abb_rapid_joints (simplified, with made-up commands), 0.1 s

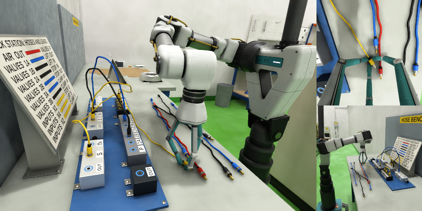R joints 110 5 -109 89 -75 73 118, 460 134 11, 0 0 -100, -79 62 0, 17, tips 0 -10 199, 15 9 199, -14 9 199. Torso joints 276. Base. Camera 682 523 354, -29 -89 -35, -96 29 6
MoveAbsJ [109.9,5.5,-108.7,89.3,-75.5,73.2,117.6], v10, fine, tool0;
g_MoveTo 17.2;
Set_thumb [0.0,-10.5,199.2];
Set_index [15.3,9.2,198.9];
Set_middle [-14.3,8.5,199.0];
Set_torso [275.8];
Set_base [0.0,0.0,0.0];

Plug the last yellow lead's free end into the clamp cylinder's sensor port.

MoveAbsJ [109.7,5.4,-108.8,89.3,-75.5,73.1,117.5], v20, fine, tool0;
g_MoveTo 15.9;
Set_thumb [0.0,-7.2,199.2];
Set_index [15.5,9.1,198.9];
Set_middle [-15.0,9.0,199.1];
Set_base [-0.1,0.0,0.0];
